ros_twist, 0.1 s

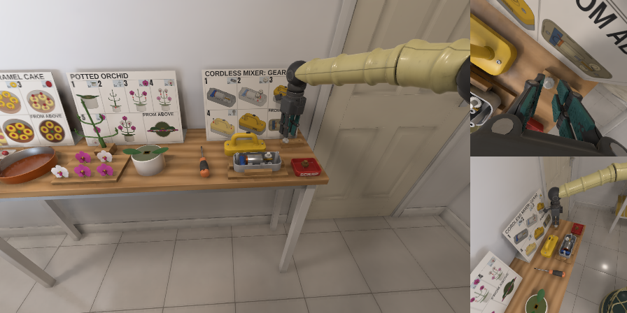R 907 -91 78, 0 1 -100, 55 -84 -1, 26. Camera 136 13 515, 78 12 -61, 16 -99 0

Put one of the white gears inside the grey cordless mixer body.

twist: {linear: {x: -0.003, y: -0.002, z: -0.067}, angular: {x: 0.00, y: 0.00, z: 0.00}}
gripper: {position: 0.026}
